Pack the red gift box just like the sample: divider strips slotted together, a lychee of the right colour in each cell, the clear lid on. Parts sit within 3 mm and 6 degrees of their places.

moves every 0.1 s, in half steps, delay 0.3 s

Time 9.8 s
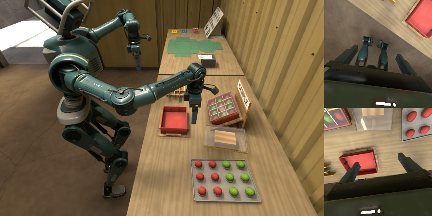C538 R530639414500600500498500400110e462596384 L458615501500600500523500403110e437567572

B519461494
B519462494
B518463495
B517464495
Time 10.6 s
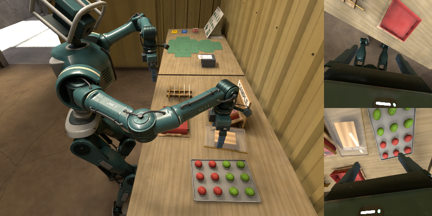C538 R550639381500600500495500400110e482596353 L481615470500600501520500402110e462567542

B512474496
B511477497
B510479497
B509481497
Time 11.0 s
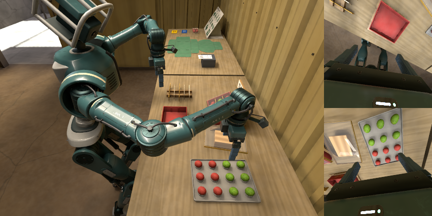C538 R558639368500600500493500400110e489596341 L490615458500600501519500402110e472567530

B508484498
B506487498
B505491499
B503494499
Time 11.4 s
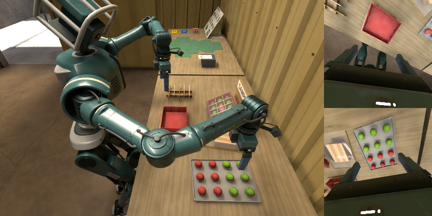C538 R562639359500600500493500400110e493596332 L495615450500600501518501402110e478567522

B502496499
hold
hold
hold
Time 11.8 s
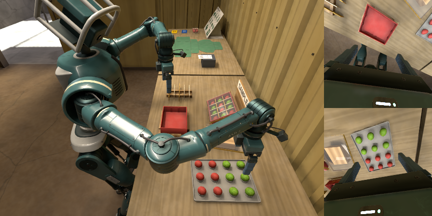C538 R564639356500600500492500400110e495596329 L498615447500600500518500402110e480567519

L503508516500494500496
L509520533500486500487
L515532554500476500500
L520538569500468500490
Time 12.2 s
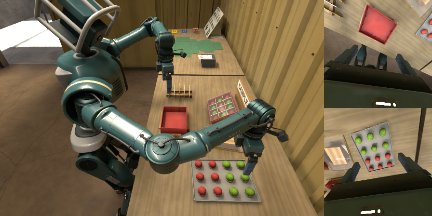C538 R564639356500600500492500400110e495596329 L498616448500600501519500402107e480568520

L521542577500466500500
L521544579500464500491
L521546579500464500500
L521546579500464500490
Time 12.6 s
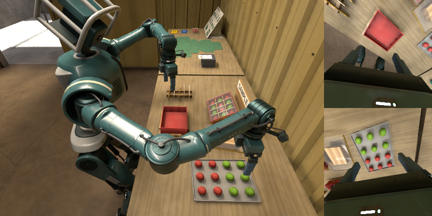C538 R564639356500600500492500400110e495596329 L502624461500600500540500408088e475573531

L521544579500466500500e462520546
L521544579500466500490
L522544581502464499500
L522546581500464500491
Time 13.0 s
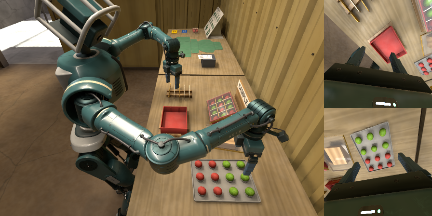C538 R564639356500600500492500400110e495596329 L506634478500600500562500422069e467578543

L521546579500464500500
L521544579502464499490
L521544579502464499500
L521544579500466500490
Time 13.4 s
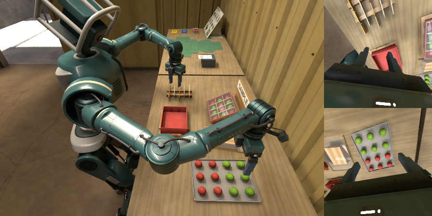C538 R564639356500600500492500400110e495596329 L511643496500600500581500441052e459584550

L522546581500466500500e478516516
L521546577500466500491e481510512
L521546573500464500500
L518548563502466499496
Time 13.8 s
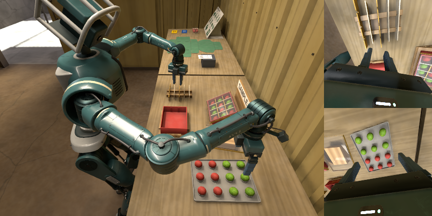C538 R564639356500600500492500400110e495596329 L515653513500600500593500464033e454588555

L512544543502474499500
L505536522499482498500
L502520508499490498500
hold
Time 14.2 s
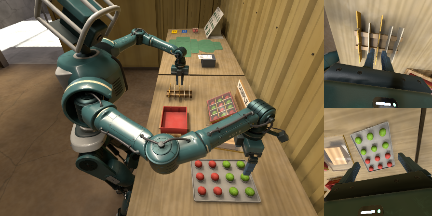C538 R564639356500600500492500400110e495595329 L519663526499600500599501488020e452592556

L500500500
hold
L499500498
L497510490
L496520482
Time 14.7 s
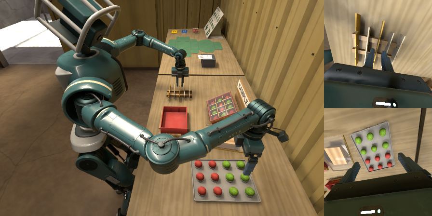C538 R564639356500600500492500400110e495595329 L519666527500600500600500492020e452593556

L495530485500498500500
L498534494
L499536498
L500530500
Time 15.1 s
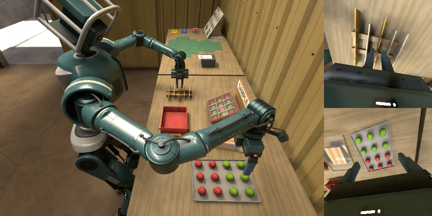C538 R564639356500600500492500400110e495595329 L518669525500600500600500492020e453594555

L500518500
hold
hold
L500500500500500500480
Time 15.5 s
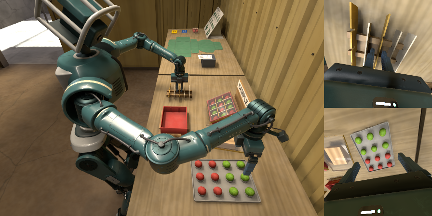C538 R564639356500600500492500400110e495595329 L518676525500600500600500493020e454597554

hold
hold
hold
hold
hold
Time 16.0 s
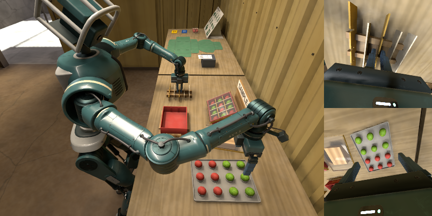C538 R564639356500600500492500400110e495595329 L519676525500600500600500493005e454597554

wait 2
L500480500
L499456498
L499434492
L498426480
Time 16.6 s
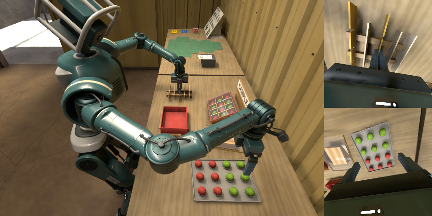C538 R564639356500600500492500400110e495595329 L518675525500600500600500493002e454596555

L496436449
Re500500500 L495454420499500503500e526476483
L491476400
L489490394498500501500
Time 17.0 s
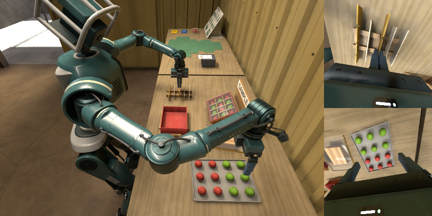C538 R564639356500600500492500400110e495595329 L518661521501600500600499493002e453591555

L490498392
L491500394
L490500392496502501500
L490498392e551500448
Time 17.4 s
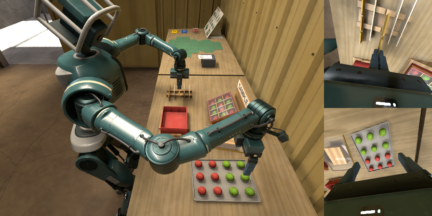C538 R564639356500600500492500400110e495595329 L516657500500600499600500493002e463589548

L489498392e549496444
L489500392497500499500e551500435
L492502396e546500433
L492506402
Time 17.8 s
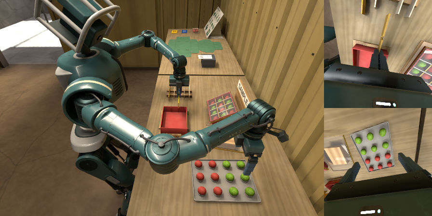C538 R564639356500600500492500400110e495595329 L514657477500600498600500492002e474589537

L493514425498500501500
L495520453
L498518480
L500506494
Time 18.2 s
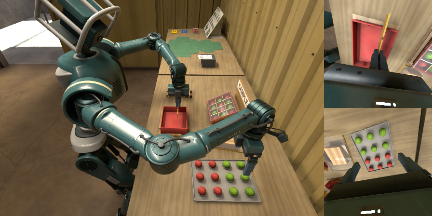C538 R564639356500600500492500400110e495596329 L513658455500600497600500492002e483590523

hold
hold
L501502502
L503506501498500501500
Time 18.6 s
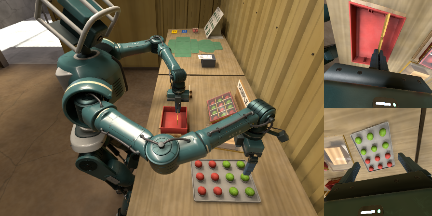C538 R564639356500600500492500400110e495596329 L512660451500600496600500492002e484592521

L504510501
L504510501498498501500
L503512501
L503512501
L501510502
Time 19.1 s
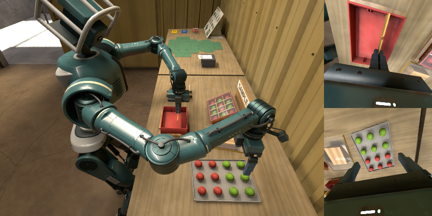C538 R564639356500600500492500400110e495596329 L513662451499600495600500492002e484593521

L501510504
L499510504
L501508502502500499500
L500506500
